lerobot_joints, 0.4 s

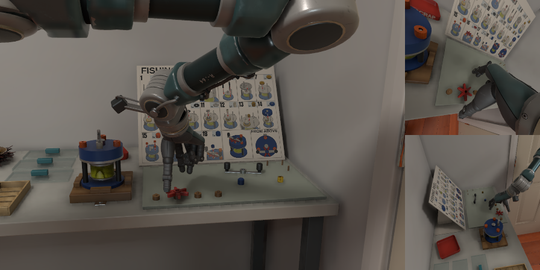R joints 75 90 -106 123 -150 53 -95, 419 -380 58, 0 0 -100, 91 -42 0, 96, tips 15 -12 123, 24 106 124, 6 105 125, -10 40 66, -21 40 59. Torso joints 769. Base. Camera -369 -321 361, 96 -14 -26, -14 -99 1
{"j1.pos": 74.6, "j2.pos": 89.7, "j3.pos": -105.7, "j4.pos": 123.1, "j5.pos": -150.0, "j6.pos": 53.5, "j7.pos": -95.0, "grip.pos": 100, "thumb_x.pos": 14.7, "thumb_y.pos": -12.3, "thumb_z.pos": 122.9, "index_x.pos": 24.1, "index_y.pos": 106.1, "index_z.pos": 124.2, "middle_x.pos": 6.0, "middle_y.pos": 104.5, "middle_z.pos": 125.0, "ring_x.pos": -9.9, "ring_y.pos": 40.3, "ring_z.pos": 66.1, "little_x.pos": -21.0, "little_y.pos": 39.5, "little_z.pos": 59.5, "t1.pos": 769.1, "forward.pos": 0.0, "left.pos": 0.0, "turn_left.pos": 0.0}

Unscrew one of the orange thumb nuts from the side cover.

{"j1.pos": 77.3, "j2.pos": 90.8, "j3.pos": -101.7, "j4.pos": 125.4, "j5.pos": -142.3, "j6.pos": 56.1, "j7.pos": -101.5, "grip.pos": 94, "thumb_x.pos": 14.7, "thumb_y.pos": -5.5, "thumb_z.pos": 124.2, "index_x.pos": 24.1, "index_y.pos": 98.9, "index_z.pos": 125.2, "middle_x.pos": 6.1, "middle_y.pos": 97.5, "middle_z.pos": 125.1, "ring_x.pos": -9.9, "ring_y.pos": 40.4, "ring_z.pos": 65.6, "little_x.pos": -20.9, "little_y.pos": 39.7, "little_z.pos": 59.3, "t1.pos": 769.1, "forward.pos": 0.0, "left.pos": 0.0, "turn_left.pos": 0.0}
